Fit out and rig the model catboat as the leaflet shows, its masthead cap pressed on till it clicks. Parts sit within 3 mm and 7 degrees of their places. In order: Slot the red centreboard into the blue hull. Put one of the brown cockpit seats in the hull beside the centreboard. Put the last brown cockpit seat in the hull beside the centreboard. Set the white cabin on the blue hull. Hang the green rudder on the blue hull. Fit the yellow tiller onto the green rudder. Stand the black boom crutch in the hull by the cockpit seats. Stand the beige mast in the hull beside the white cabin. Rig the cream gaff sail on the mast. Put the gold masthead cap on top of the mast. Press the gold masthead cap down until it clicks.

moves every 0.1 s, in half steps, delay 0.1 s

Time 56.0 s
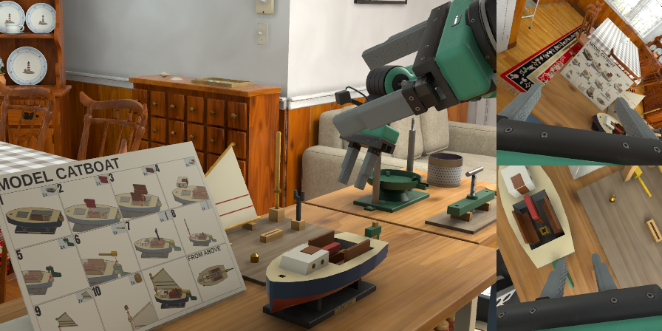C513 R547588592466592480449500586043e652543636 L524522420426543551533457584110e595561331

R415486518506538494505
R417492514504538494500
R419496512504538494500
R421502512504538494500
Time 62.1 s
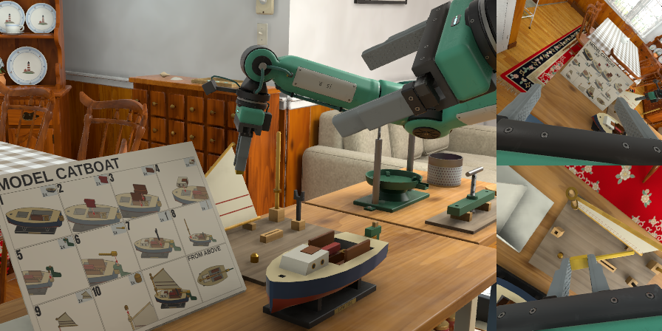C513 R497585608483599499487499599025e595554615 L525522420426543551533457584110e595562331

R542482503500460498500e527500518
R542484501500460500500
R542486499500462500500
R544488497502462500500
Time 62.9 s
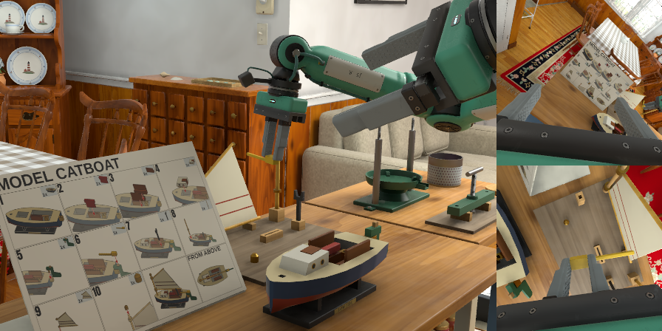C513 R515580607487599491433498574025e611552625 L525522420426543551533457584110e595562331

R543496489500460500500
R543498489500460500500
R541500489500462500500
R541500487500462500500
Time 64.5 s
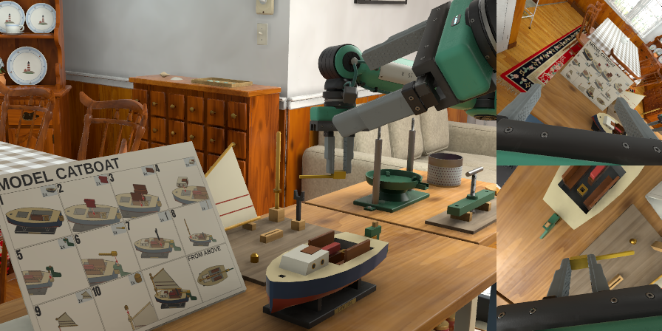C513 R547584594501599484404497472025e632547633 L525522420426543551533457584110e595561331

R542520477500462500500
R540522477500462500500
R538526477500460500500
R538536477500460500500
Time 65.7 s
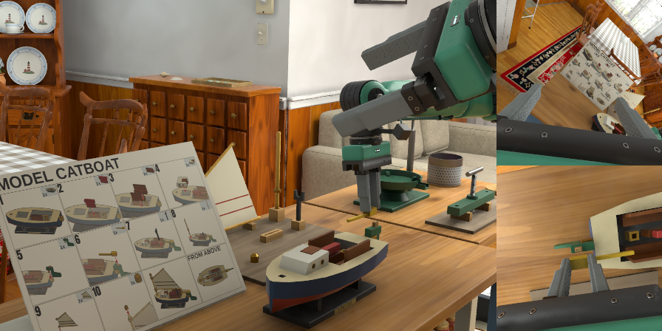C513 R561600585510599486435496424025e639549634 L525522420426543551533457584110e595561331

R519506483500500498500
R517510485
R508510493
R502514498
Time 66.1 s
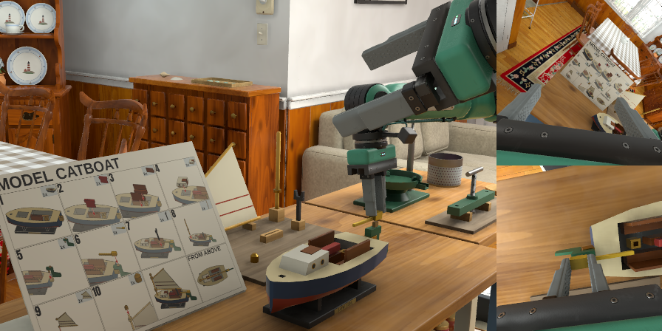C513 R564602583511598486435497424025e640549634 L525522420426543551533457584110e595561331

R502516500
R502512500
hold
hold
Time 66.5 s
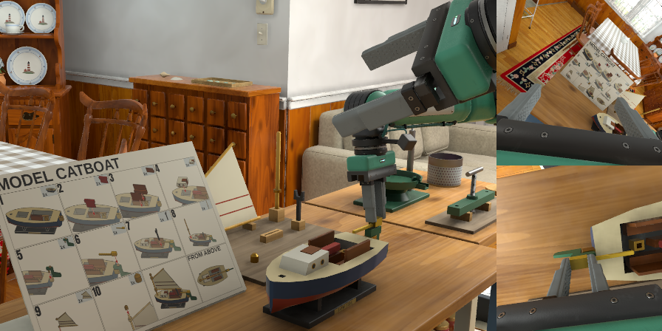C513 R564605583511598486435497424025e640550633 L525522420426543551533457584110e595561331

hold
R502504500
R502508500500500500515
R502506500
hold
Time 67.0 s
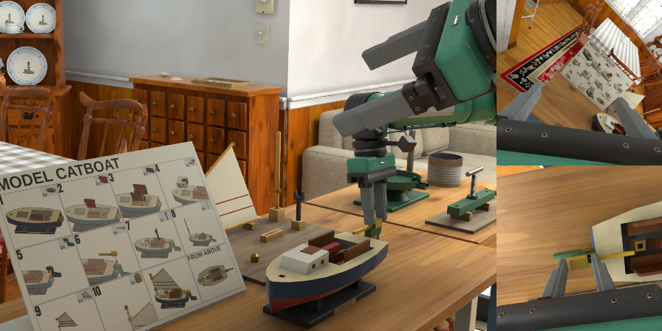C513 R564606583511598486435497424040e640550633 L525522420426543551533457584110e595561331

hold
R502496500
R500480502
R498460506500504500500
R492446521498516498500
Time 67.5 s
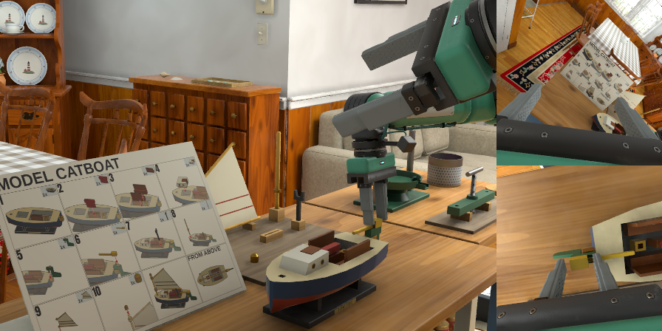C513 R563603583511598486435497424040e640549634 L525522420426543551533457584110e595561331

R485442537498528498500
R478448550498536498500
R478458554498538496503
R478468556498538496500
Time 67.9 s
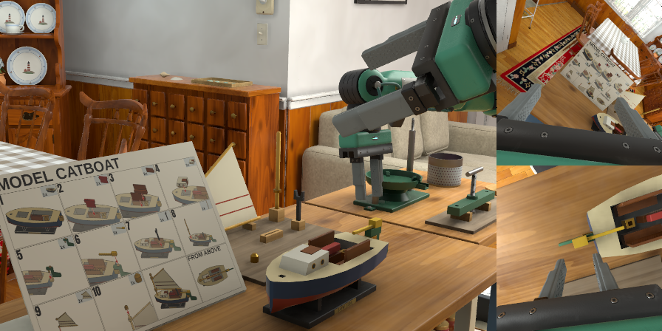C513 R560593591509598483420497439040e641545635 L525522420426543551533457584110e595561331

R478476556498538498503
R478478556498538498500
R478480556498538498500
R480486554498538498500
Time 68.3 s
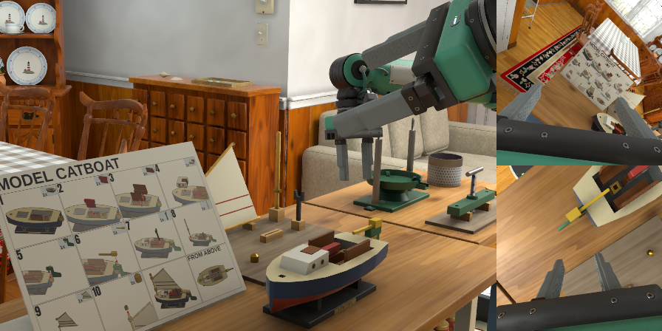C513 R555588603506597479407498464046e642543636 L525522420426543551533457584110e595561331

R478490552498538498500
R478492552498538500500
R478492552498538500503
R480494554498538500500
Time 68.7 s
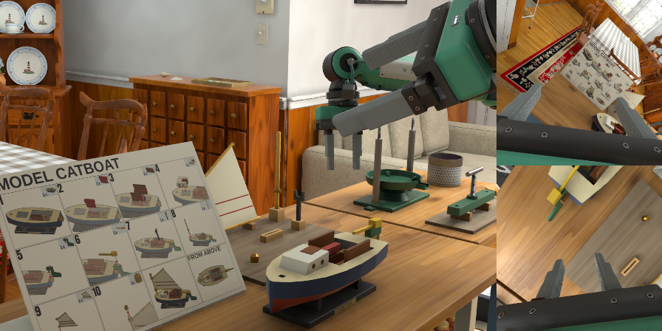C513 R550586615501597476400499491046e641542636 L525522420426543551533457584110e595561331

R478496554498538500500
R478498554498538500500
R476500554496538500500
R476504556496538500500
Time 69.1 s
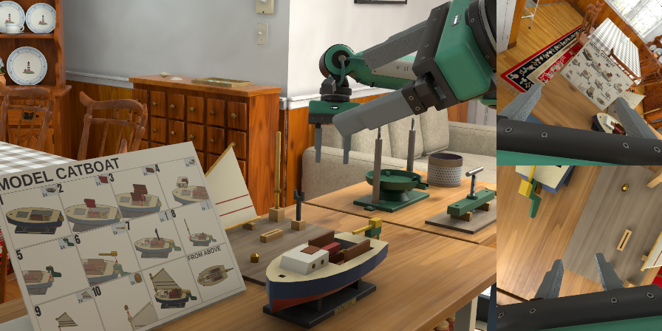C513 R545585625495597474401499516049e641542636 L525522420426543551533457584110e595561331

R476508558498538500500
R474514560498538500500
R472518560498538502500
R470526558498536502500
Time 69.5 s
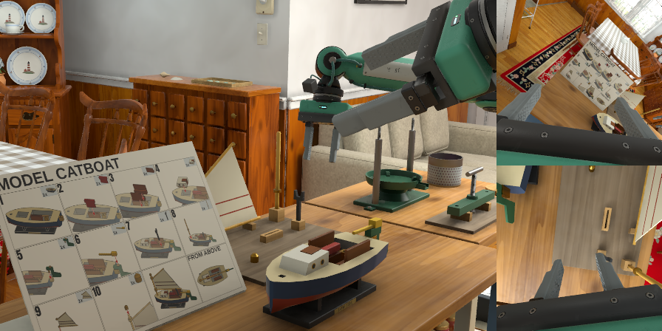C513 R540588637488596474409501542049e638544635 L525522420426543551533457584110e595561331

R472536552498534502500
R480540534498526500500
R489538513500516500500
R496522500
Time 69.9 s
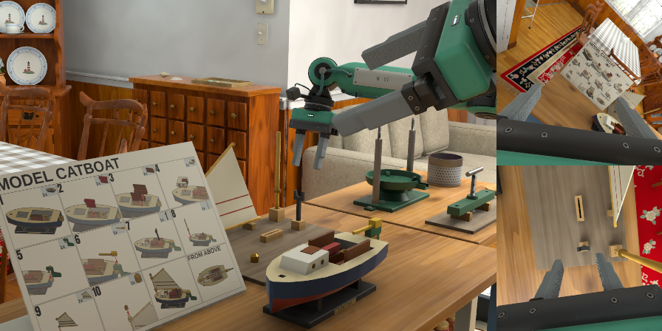C513 R534596648482595475423502564049e633548633 L524522420426543551533457584110e595561331

R500508498500502502500
hold
hold
R502496498
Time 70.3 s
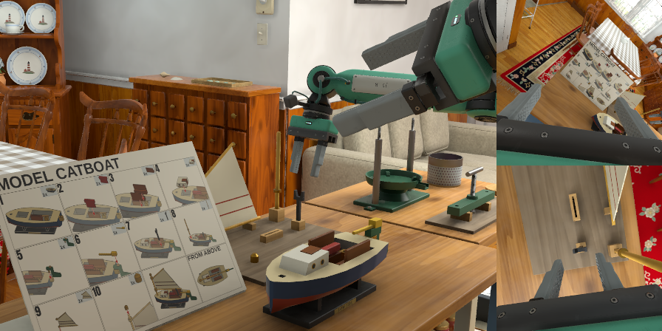C513 R533598648481595476424501565049e633548633 L525522420426543551533457584110e595561331

hold
R498512496
R493538490502500500500
R491556487
R493556488
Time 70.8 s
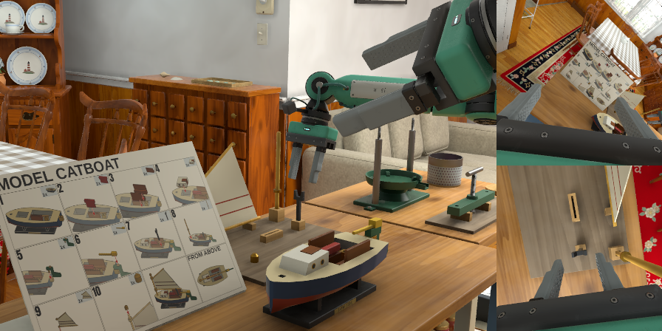C513 R532603647481595477424501565049e632550632 L525522420426543551533457584110e595561331

R495542490
R498524494500500500500
hold
R502500498
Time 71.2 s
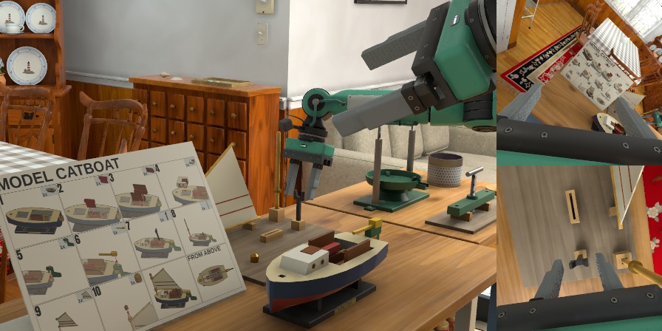C513 R531611646481595477424501565049e630553631 L525522420426543551533457584110e595561331

hold
R502498498500500500460
R502498498500500500460
R502498500500500500460
R502498500500500500475
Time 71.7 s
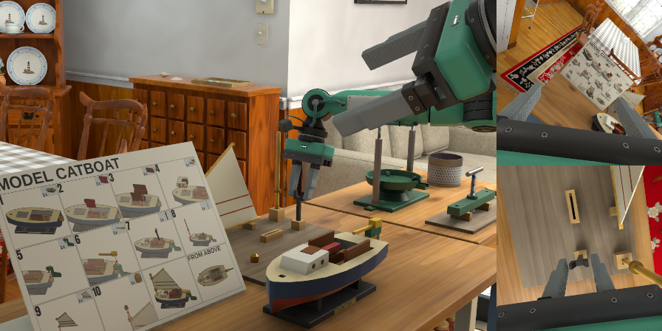C513 R531612646481595477424501565026e630554631 L525522420426543551533457584110e595561331

hold
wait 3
R502478498
R502456496
R501434490
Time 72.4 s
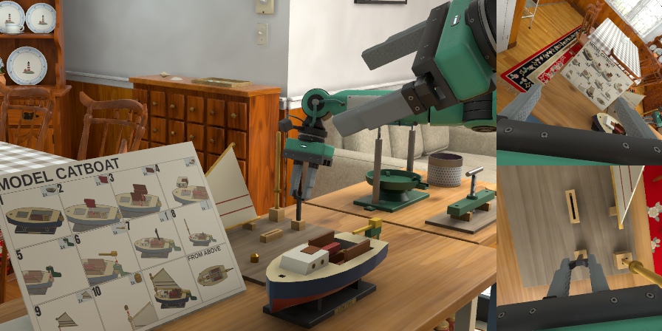C513 R531609646481595476424501565025e630552631 L524522420426543551533457584110e595561331

R498428476
R492428448
R488434421
R489442403
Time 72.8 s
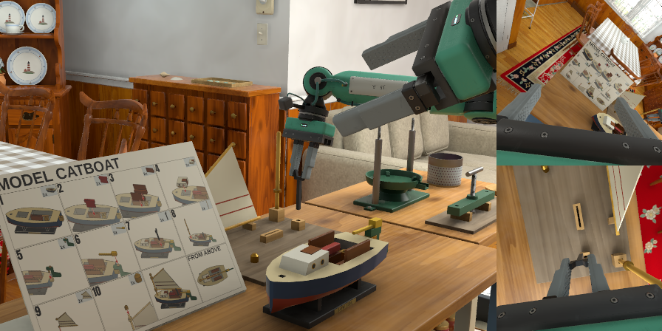C513 R529595638481595477424501565025e631548632 L525522420426543551533457584110e595561331

R492452394
R494462392e485512493
R496468390
R500472388
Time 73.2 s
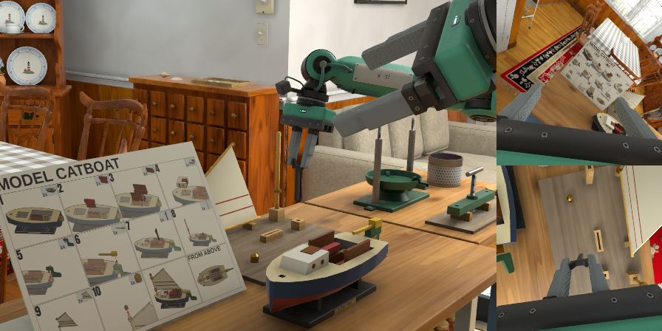C513 R527586616481595477424501565025e629550632 L525522420426543551533457584110e595561331

R504474387
R510478387
R516482389498498502500
R526488390
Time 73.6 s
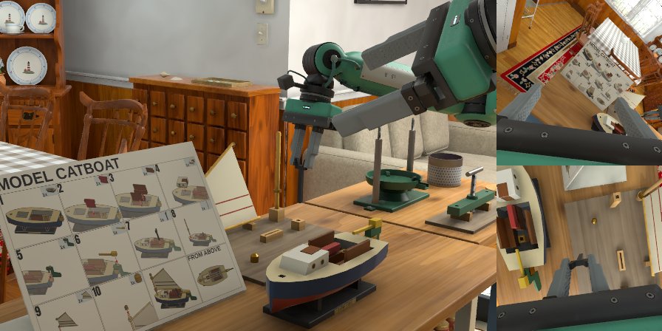C513 R527581596481595477424500565025e626551630 L524522420426543551533457584110e595561331

R536492393
R551500400
R562510413
R570528439
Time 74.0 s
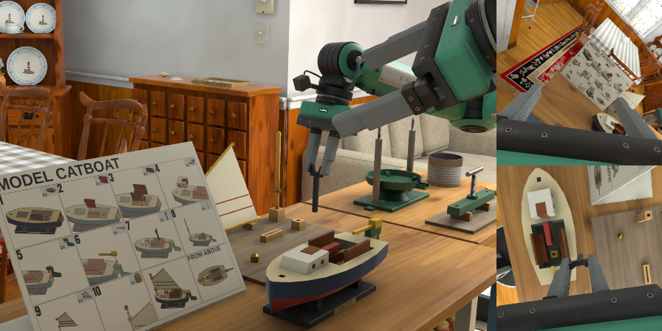C513 R536580571480595477424500565025e625554629 L524522420426543551533457584110e595561331

R566542465
R545548485
R524544496
R508526499
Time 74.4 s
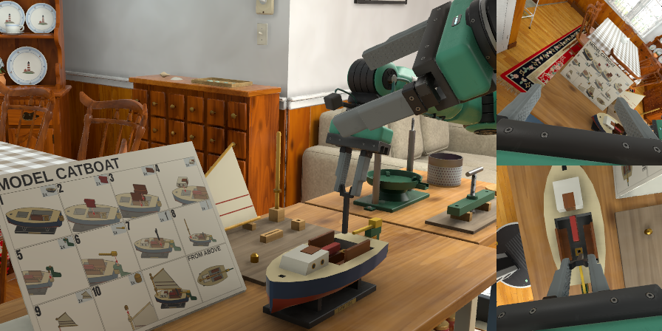C513 R546588564480595477424500565025e631555630 L525522420426543551533457584110e595561331

hold
R502498500
hold
R502500500
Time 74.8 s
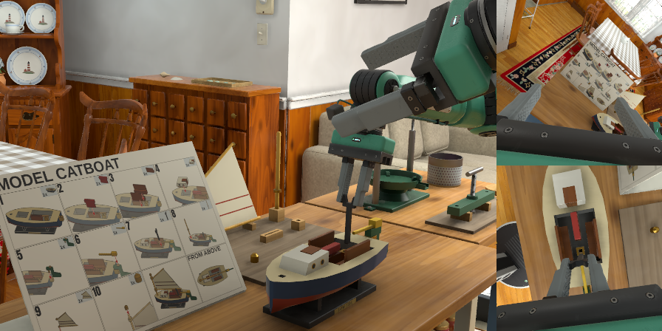C513 R547591564480595476424500564025e633556630 L524522420426543551533457584110e595561331

R498506494
R495512488
R495512488
R500512494
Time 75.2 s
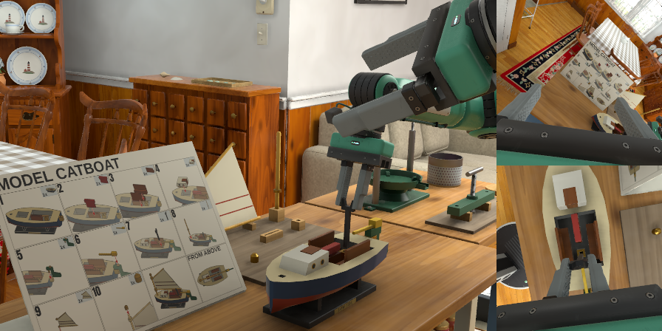C513 R546593562480595476424500565025e631558629 L524522420426543551533457584110e595561331

R502514500
R502516502
R502510502
hold
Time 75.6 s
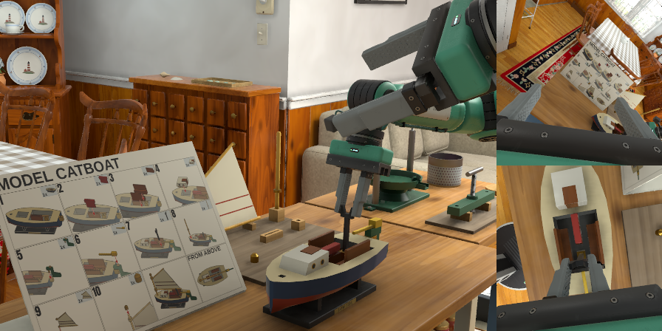C513 R546596562480595476424500564025e632559629 L525522420426543551533457584110e595561331

R502500500
hold
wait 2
R502506500
R502516500
